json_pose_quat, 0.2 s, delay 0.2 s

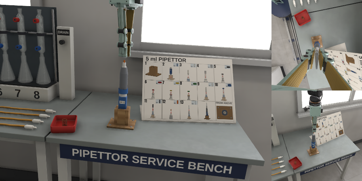R 685 469 308, 0 -1 -100, 31 95 -1, 15. Base. Camera 834 -448 430, -10 95 -29, 99 12 5
{"arm": {"position": [0.685, 0.469, 0.308], "rotation": [0.003, 0.159, 0.987, -0.006], "gripper": 0.015}, "base": [0.000, 0.000, 0.000]}

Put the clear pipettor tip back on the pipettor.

{"arm": {"position": [0.684, 0.470, 0.307], "rotation": [-0.001, 0.159, 0.987, 0.001], "gripper": 0.009}}
